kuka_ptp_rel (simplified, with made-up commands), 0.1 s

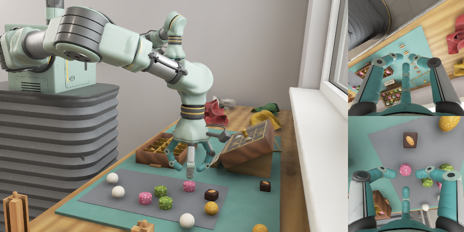R joints 102 36 -120 88 -102 81 -17, 549 -237 58, 0 0 -100, -75 -66 0, 44, tips 0 -30 133, 26 15 133, -26 15 133. L joints 101 70 -78 124 157 -135 12, 362 346 230, 1 0 -100, 8 100 0, 15, tips 0 15 147, 14 -8 147, -13 -8 147. Torso joints 319. Base. Camera 676 -999 384, -22 95 -22, 97 23 4

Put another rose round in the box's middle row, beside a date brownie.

R: PTP_REL {A1 -0.15, A2 -0.06, A3 0.02, A4 0.08, A5 -0.10, A6 -0.14, A7 0.25}
R: GRIP(43.9)
L: GRIP(15.2)
